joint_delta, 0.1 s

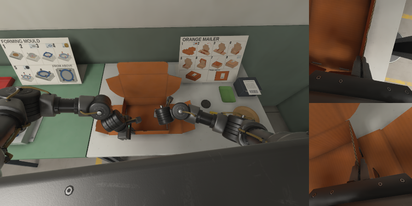R joints 28 19 -66 93 -35 -82 115, 466 -113 37, 46 -14 -88, -27 -96 1, 3. L joints 60 24 -108 106 -50 -33 64, 364 80 62, 5 -27 -96, -99 10 -8, 3. Torso joints 932. Base. Head -7 60. Camera 116 -8 791, 49 -6 -87, -12 -99 0

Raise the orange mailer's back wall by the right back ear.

R525508457471512544529502 L501500500499498507498515 B500500500 E499500
